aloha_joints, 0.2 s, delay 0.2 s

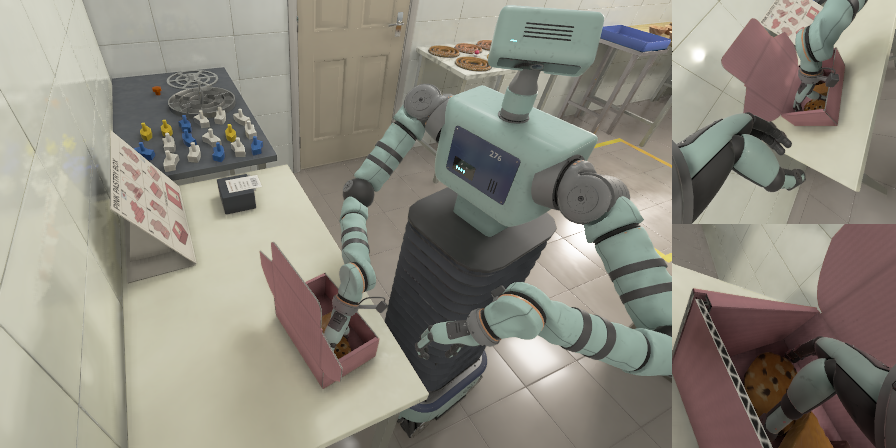R joints 48 9 -54 69 33 -67 62, 529 51 14, 4 1 -100, 93 36 4, 81, tips 13 -15 101, 18 90 104, 4 94 103. L joints 24 66 -20 124 90 -78 30, 420 246 192, 0 0 -100, -77 64 0, 32, tips 13 -17 104, 18 -62 105, 4 -62 105. Torso joints 304. Base. Camera 830 433 871, -44 -60 -67, -83 56 5
[0.426, 1.158, -0.341, 2.167, 1.570, -1.365, 0.523, 0.39, 0.013, -0.017, 0.104, 0.018, -0.062, 0.105, 0.004, -0.062, 0.105, 0.844, 0.153, -0.940, 1.209, 0.581, -1.174, 1.083, 1.00, 0.013, -0.015, 0.101, 0.018, 0.090, 0.104, 0.004, 0.094, 0.103, 0.304, 0.000, 0.000, 0.000]

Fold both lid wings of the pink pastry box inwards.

[0.479, 1.123, -0.367, 2.136, 1.592, -1.386, 0.431, 0.55, 0.013, -0.009, 0.104, 0.017, -0.070, 0.105, 0.004, -0.069, 0.105, 0.859, 0.173, -0.896, 1.305, 0.644, -1.295, 1.099, 1.00, 0.013, -0.007, 0.104, 0.018, 0.082, 0.106, 0.004, 0.085, 0.105, 0.304, 0.000, 0.000, 0.000]
